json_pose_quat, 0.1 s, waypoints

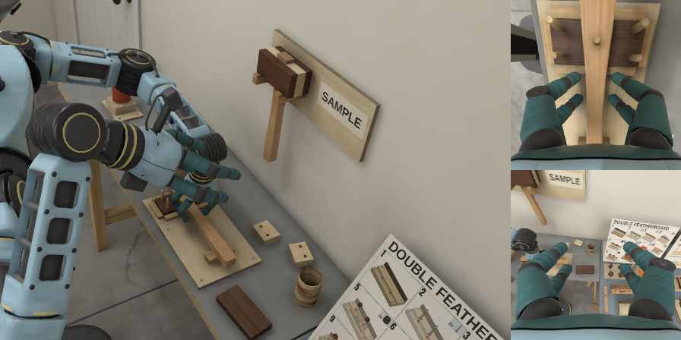R 377 -308 471, 82 20 -54, 32 -94 13, 76, tips 19 -46 131, 19 45 131, -19 45 131, -19 -45 131. L 441 43 44, -8 19 -98, 96 29 -2, 42, tips 19 29 131, 19 -29 131, -19 -29 130, -19 29 131. Base. Camera 225 -864 954, 29 72 -63, 95 -29 11
{"right": {"position": [0.377, -0.308, 0.471], "rotation": [0.019, -0.860, -0.173, -0.480], "gripper": 0.076, "thumb": [0.019, -0.046, 0.131], "index": [0.019, 0.045, 0.131], "middle": [-0.019, 0.045, 0.131], "ring": [-0.019, -0.045, 0.131]}, "left": {"position": [0.441, 0.043, 0.044], "rotation": [0.086, -0.592, -0.800, -0.053], "gripper": 0.042, "thumb": [0.019, 0.029, 0.131], "index": [0.019, -0.029, 0.131], "middle": [-0.019, -0.029, 0.130], "ring": [-0.019, 0.029, 0.131]}, "base": [0.000, 0.000, 0.000]}

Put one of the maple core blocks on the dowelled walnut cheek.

{"right": {"position": [0.379, -0.315, 0.462], "gripper": 0.075, "thumb": [0.019, -0.047, 0.131], "index": [0.019, 0.046, 0.131], "middle": [-0.019, 0.046, 0.131], "ring": [-0.019, -0.046, 0.131]}, "left": {"position": [0.441, 0.043, 0.060], "rotation": [0.083, -0.596, -0.798, -0.048], "gripper": 0.043, "middle": [-0.019, -0.029, 0.131]}, "base": [0.000, 0.000, -0.001]}
